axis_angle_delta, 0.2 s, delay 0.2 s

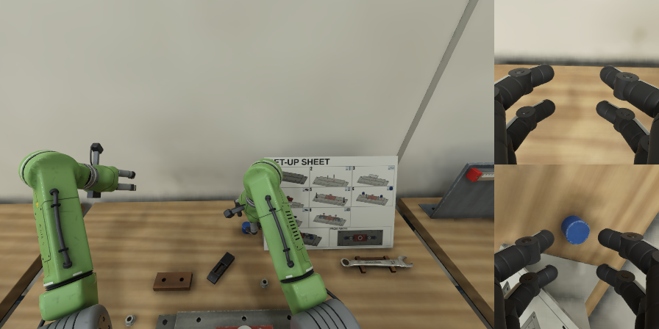R 598 -17 94, 34 12 -93, 81 46 35, 38, tips 19 -27 146, 18 27 147, -18 27 147, -18 -27 147. L 652 373 206, 71 -1 -71, 0 -100 0, 39, tips 18 28 146, 18 -28 146, -18 -28 146, -18 28 146. Base. Camera 122 0 647, 81 -2 -58, -2 -100 0

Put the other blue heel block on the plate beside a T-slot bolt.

right position: 2.7 0.5 -2.8; rotation: -0.31 0.95 0.00 18.0; gripper: 3.8; thumb: 0.0 0.0 0.0; index: 0.0 0.0 0.0; middle: 0.0 0.0 0.0; ring: 0.0 0.0 0.0
left position: 0.0 0.0 0.0; rotation: 0.85 -0.53 0.03 0.1; gripper: 4.0; thumb: 0.0 0.0 0.0; index: 0.0 0.0 0.0; middle: 0.0 0.0 0.0; ring: 0.0 0.0 0.0
